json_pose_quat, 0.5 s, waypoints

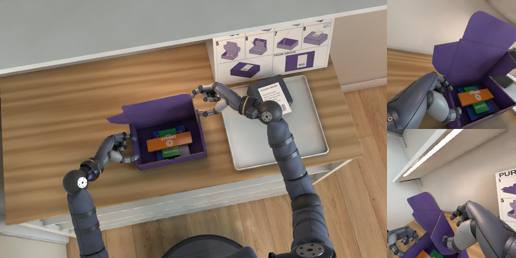R 600 -95 982, 2 88 -47, 94 14 30, 28, tips 15 17 124, 15 76 125, 6 44 74, -10 40 66, -21 39 60. L 544 131 879, -6 -82 -56, -100 7 0, 29, tips 16 -16 124, 15 -78 125, 6 -44 74, -10 -40 66, -21 -39 59. Base. Camera 152 39 2115, 31 -9 -95, -25 -97 1
{"right": {"position": [0.600, -0.095, 0.982], "rotation": [0.290, -0.502, -0.696, -0.423], "gripper": 0.028, "thumb": [0.015, 0.017, 0.124], "index": [0.015, 0.076, 0.125], "middle": [0.006, 0.044, 0.074], "ring": [-0.010, 0.040, 0.066], "little": [-0.021, 0.039, 0.060]}, "left": {"position": [0.544, 0.131, 0.879], "rotation": [0.342, 0.603, -0.647, 0.317], "gripper": 0.029, "thumb": [0.016, -0.016, 0.124], "index": [0.015, -0.078, 0.125], "middle": [0.006, -0.044, 0.074], "ring": [-0.010, -0.040, 0.066], "little": [-0.021, -0.039, 0.059]}, "base": [0.000, 0.000, 0.000]}

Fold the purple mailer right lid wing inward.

{"right": {"position": [0.607, -0.076, 0.977], "rotation": [0.339, -0.510, -0.616, -0.496], "gripper": 0.017, "thumb": [0.015, 0.025, 0.124], "index": [0.015, 0.067, 0.125]}, "left": {"position": [0.543, 0.131, 0.867], "rotation": [0.339, 0.603, -0.650, 0.314], "gripper": 0.031, "thumb": [0.000, -0.015, 0.123], "index": [0.014, -0.078, 0.125]}}
